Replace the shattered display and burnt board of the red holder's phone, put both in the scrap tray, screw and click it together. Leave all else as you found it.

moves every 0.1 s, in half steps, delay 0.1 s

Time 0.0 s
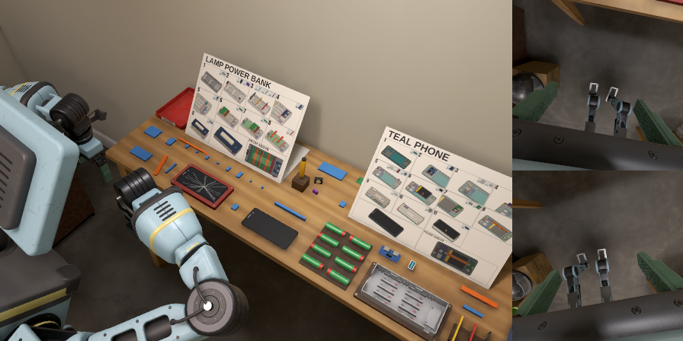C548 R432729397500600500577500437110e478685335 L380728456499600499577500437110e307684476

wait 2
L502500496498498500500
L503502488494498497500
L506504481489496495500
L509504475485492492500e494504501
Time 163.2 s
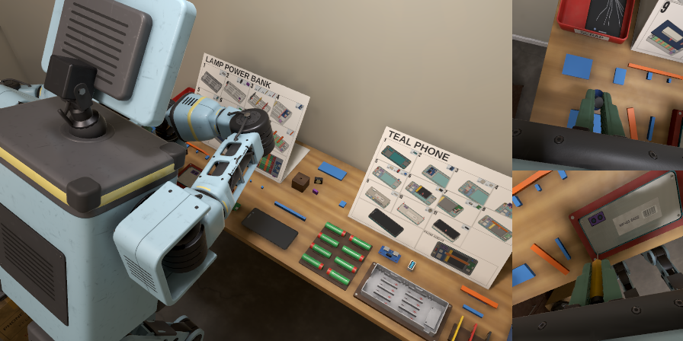C548 R431751481501600500581499441013e494677440 L401752525525591534581500441010e311698502

R500504498500382500500
R500504498500382500500
R500504498500384500500e500498500
R500504498500384500500
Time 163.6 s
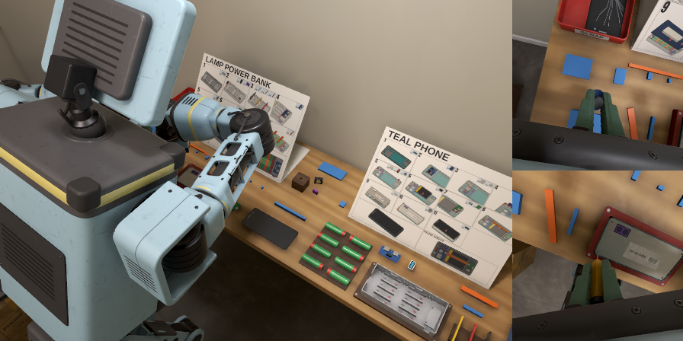C548 R431751481500600500597500523013e494676440 L401752525525591534581500441010e311698502

R500504500502382498500
R502504500502382498500e500500500
R502504500500382500500
R502504500500382500500e498498502
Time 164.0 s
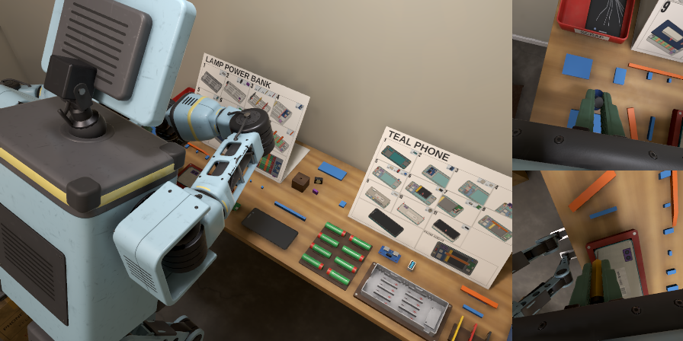C548 R431751481500600500546500589013e494676440 L401752525525591534581500441010e311698502

R500504500502382498500
R500504500502382498500
R500504500502382500500e498500500
R502504500502384500500
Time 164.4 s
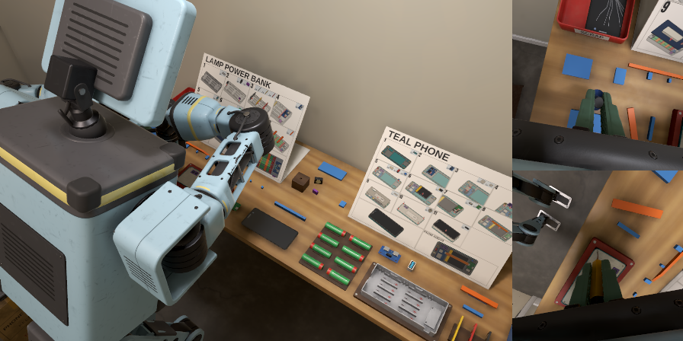C548 R431751481501600500473501596013e493676440 L401752525525591534581500441010e311698502

R500504500502384500500
R500504500502384498500e498500502
R500504500502382498500
R500504500500390500500
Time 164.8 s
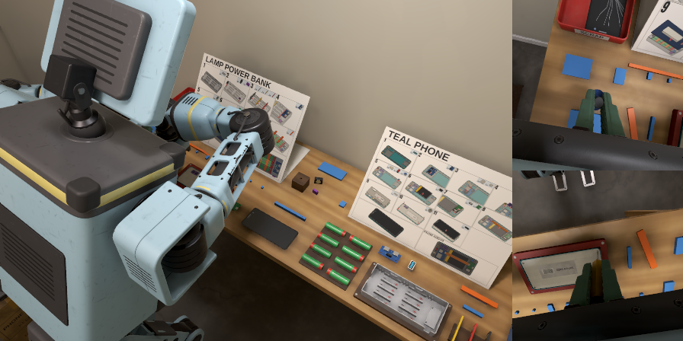C548 R431751481501600500406501533013e493675440 L401752525525591534581500441010e311698502

R500504500500432500500
R500504500500474500500
hold
hold
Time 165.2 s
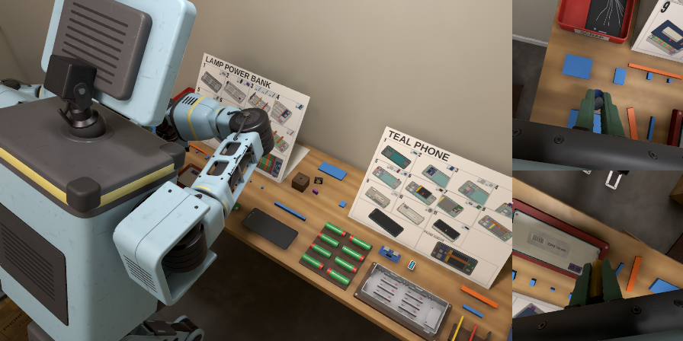C548 R431751481501600500400501492013e493676440 L401752525525591534581500441010e311698502

R502502498
R502500498
R504496499
R504494499
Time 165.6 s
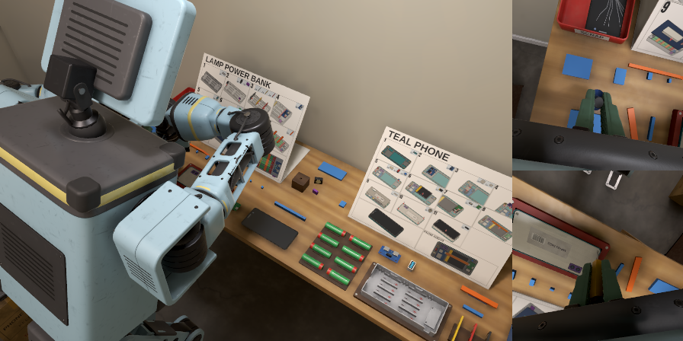C548 R431751481500600500400500492013e494676440 L401752525525591534581500441010e311698502

R504490499e502486500
R502486498500508500500
R502488496500548500500
R507494495498590500500
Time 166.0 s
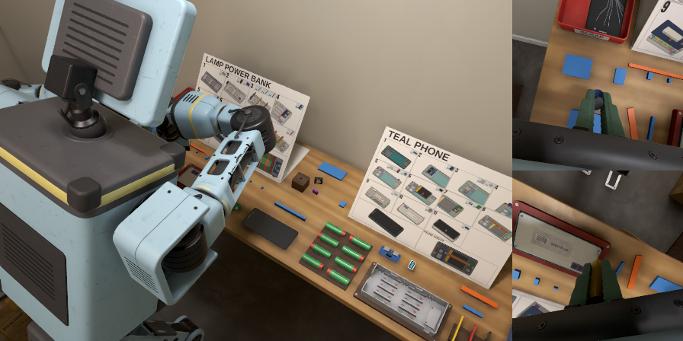C548 R432748481501600500400501507013e495674439 L401752525525591534581500441010e311698502

R513498492498610500500e513494494
R518498488498614500500e517490492
R522496485498614500500e522490489
R525498481498614500500e526494485
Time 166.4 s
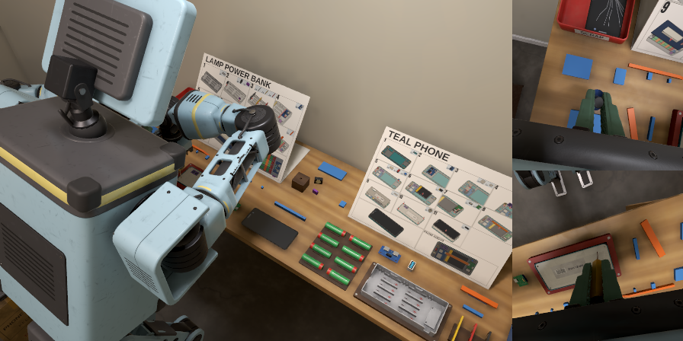C548 R436748478501600499438501579013e498672438 L401752525525591534581500441010e311698502

R529498479500614500500e528494483
R531500476498616500500e535496480
R534498474498616502500e535494478
R536498474498616500500e535494476
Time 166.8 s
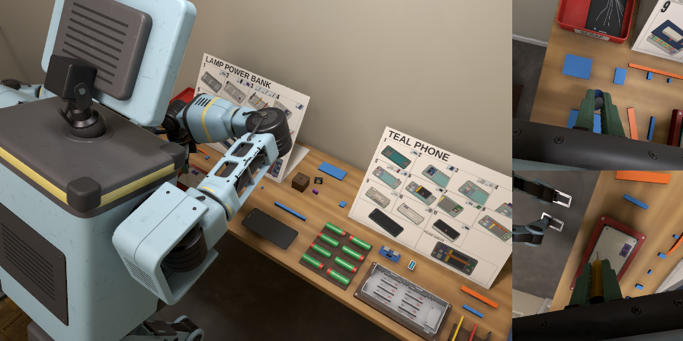C548 R442747473501600500519500598013e505671433 L401752525525591534581500441010e311698502

R536498472498614500500e536496474
R536502472498616500500e538498473
R538500473498616500500e536498472
R538500473498616500500e534498472
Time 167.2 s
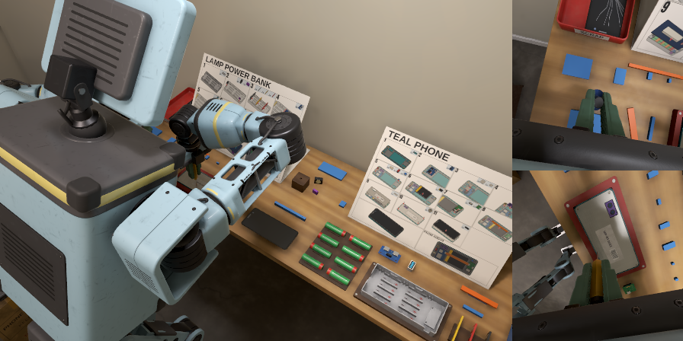C548 R450747467501600500587500550013e513670428 L401752525525591534581500441010e311698502

R534502474498614500500e532500472
R531502478498614500500e530502473
R529502479498616500500e528502473
R527502481500616500500e525504475
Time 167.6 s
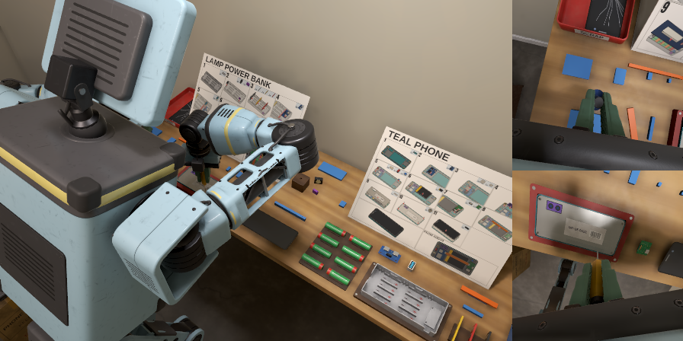C548 R457747463501600499598499478013e518670423 L401752525525591534581500441010e311698502

R522502485500616500500e521504476
R518504486498614502500e516508482
R513500492498616500500e512506485
R509502495498608500500e507510491
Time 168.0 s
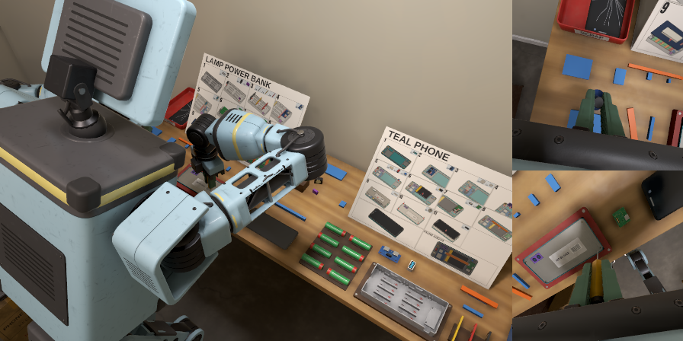C548 R461748459501600499537499407013e523672418 L401752525525591534581500441010e311698502

R504500499500568500500e505504495
hold
hold
hold
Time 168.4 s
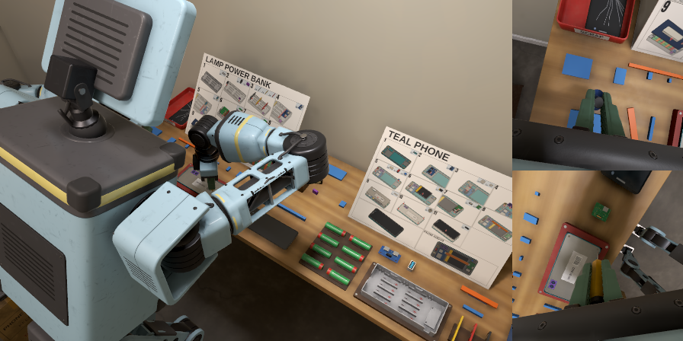C548 R462748459500600499508499400013e524673417 L401752525525591534581500441010e311698502

R500508500500500500500
R500514498
R500514498
R500508500
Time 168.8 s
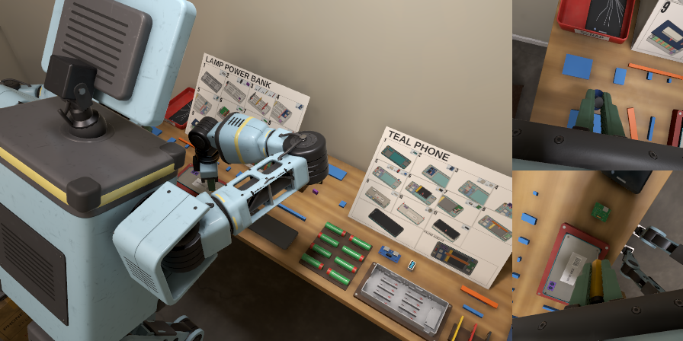C548 R462750459500600499508499400013e523674417 L401752525525591534581500441010e311698502

R500506500
R500504500500492500500
R500504500502454500500
R500504500502410498500e498490504
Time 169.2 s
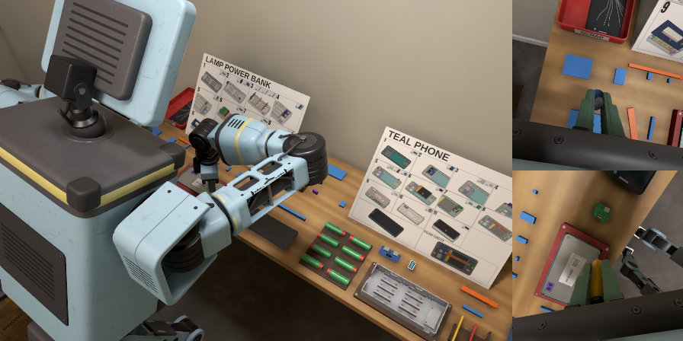C548 R462751459501600499514499401013e523675417 L401752525525591534581500441010e311698502

R500504500500388498500
R500502500500384498500
R500502498500384500500e498488502
R500502498500384500500
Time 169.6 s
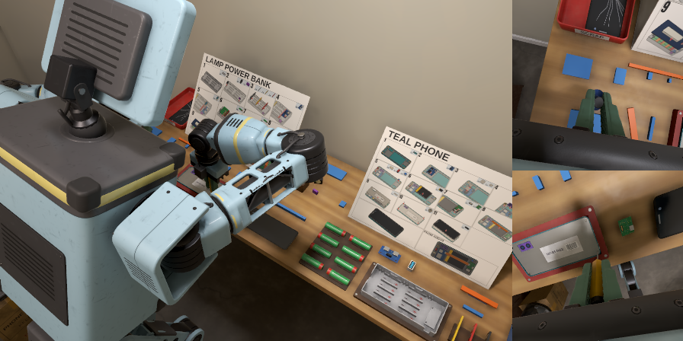C548 R462751459501600500587499451013e523672418 L401752525525591534581500441010e311698502

R500502500500384500500
R500502500500386498500e498490504
R500502500500384500500
R502502500500384500500e498490504
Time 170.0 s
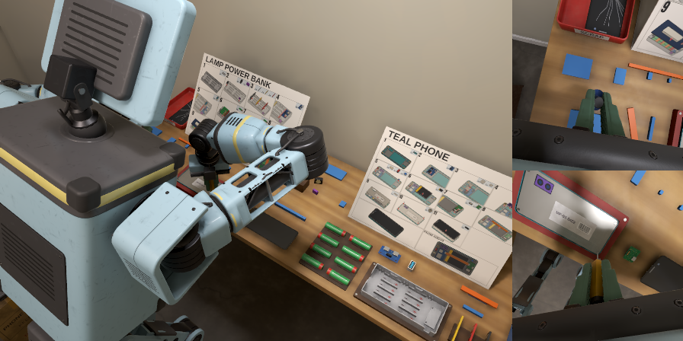C548 R462751459501600500594500534013e522670418 L401752525525591534581500441010e311698502

R502502500502384500500
R500502500502386498500e496490503
R500502500502386498500
R502504500500384498500
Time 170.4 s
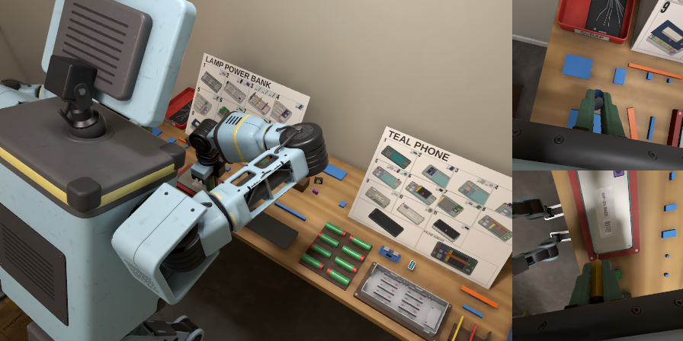C548 R462751459501600500535500594013e522668419 L401752526525590535581500442010e311697502

R502502500500386498500e498492504
R502502500502384498500
R502502500502384498500e496492503
R502502502500384498500
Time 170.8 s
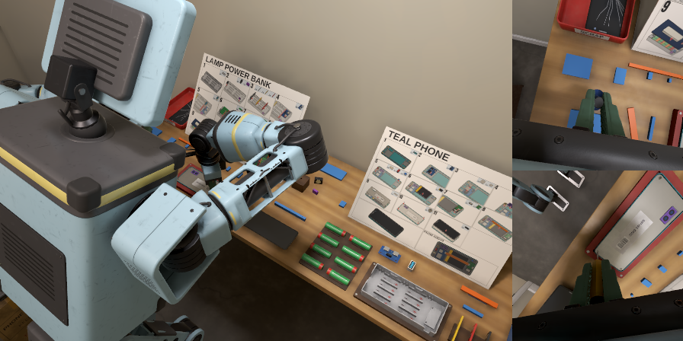C548 R462751459501600500452500588013e522667419 L401752525525591534581500441010e311698502

R500504502500386498500e498492504
R500504502502386500500
R500502502502384500500
R500504502502392500500e498494502
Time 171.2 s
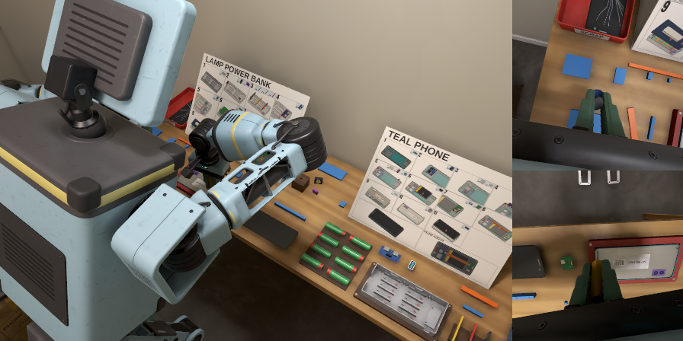C548 R462751459501600499402501522013e521666420 L401752525525591534581500441010e311698502

R500504502502432500500
R500504502502474500500
hold
hold
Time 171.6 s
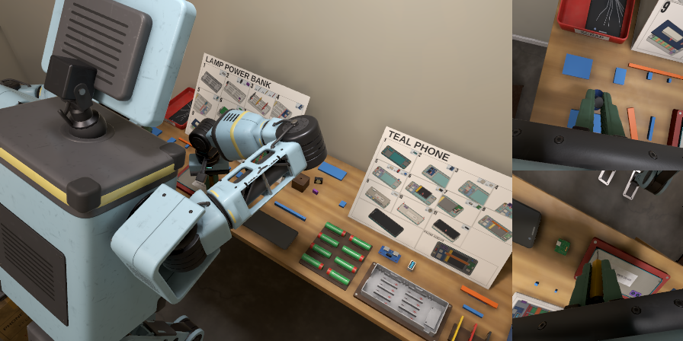C548 R462751459501600499400501491013e521665420 L401752525525590534581500441010e311698502

R500498502
R500494502500510500500
R500494502500548500500
R500496500500590500500
R500500498500610500500e500500498
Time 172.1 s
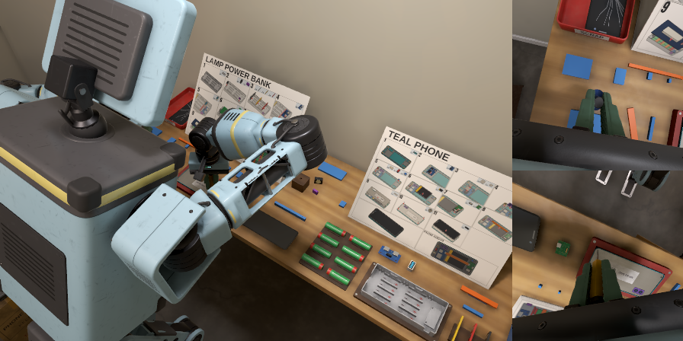C548 R462750459501600499401501515013e521665420 L401752525525591534581500441010e311698502

R502500500500614500500
R500500500498616500500
R500502498498616502500e502506500
R500500498500616500500
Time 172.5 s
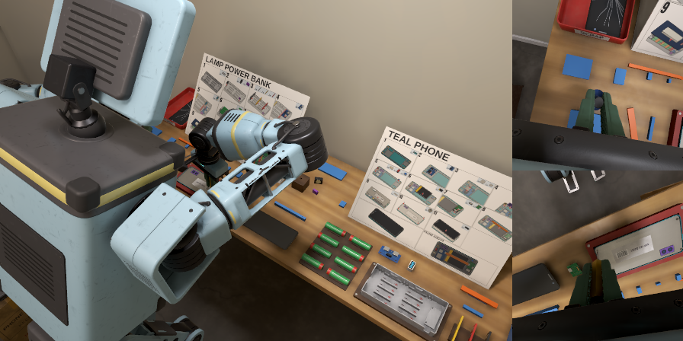C548 R462750459501600500437501578013e521666419 L401752525525591534581500441010e311697502

R500498498498614500500
R500498500498614500500e502504498
R500502500500616502500
R498502500500616502500e502504498
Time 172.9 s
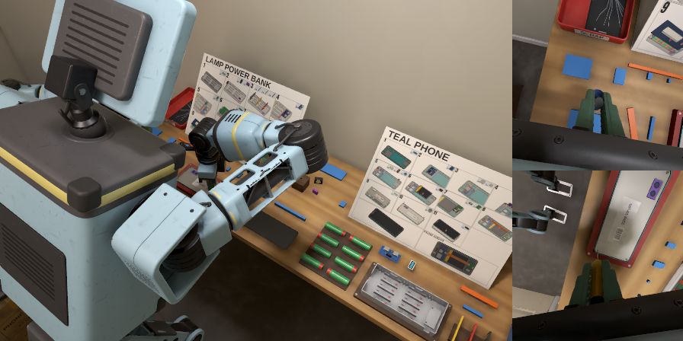C548 R462750459501600499518500598013e522667419 L401752525525590534581500442010e311698502

R500500498498616502500
R500498500498616500500
R500500500498616500500e500504500
R498500500500614500500
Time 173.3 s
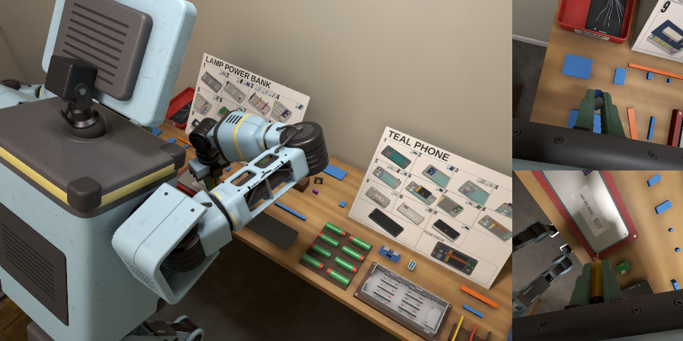C548 R462750459501600499591500541013e522668419 L401752525525591534581500441010e311698502

R498500500500614500500
R500500500500616502500e502508496
R500500500500616502500
R500500500498616500500
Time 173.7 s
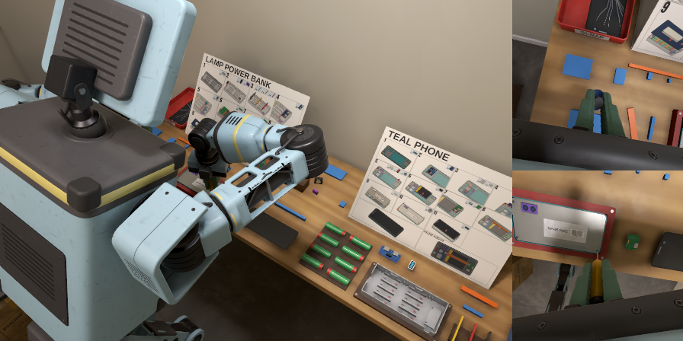C548 R462750459501600500591499458013e523670418 L401752525525590534581500441010e311697502

R500502500498616500500e500508502
R500500502500616500500
R498500502500606502500
R500504500500568502500
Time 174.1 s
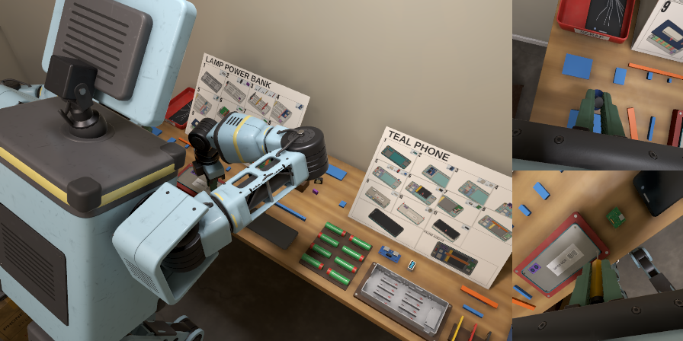C548 R462750459501600500528499404013e523673418 L401752525525591534581500441010e311698502

R502508500500518500500e498500502
R500506500500456498500e495492505
R500504500500408498500
R500504498502388500500e498492502
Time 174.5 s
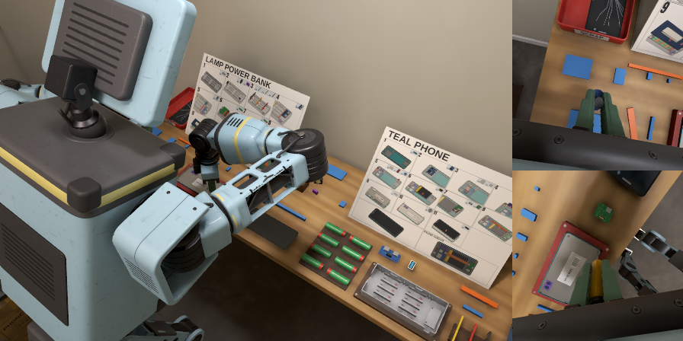C548 R462751459501600500522499403013e523672418 L401752525525590534581500442010e311698502

R500504498502384500500
R500504498500382500500
R500504500500382500500e496490503
R500504500500382498500
